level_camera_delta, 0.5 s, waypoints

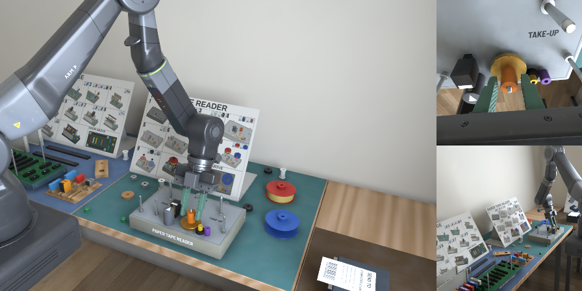R -50 563 760, -14 94 -31, 91 0 -42, 33. Base. Camera 1389, 2 43 90, 100 -4 0

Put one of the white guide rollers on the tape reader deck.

R479442542504500498505 B500500500
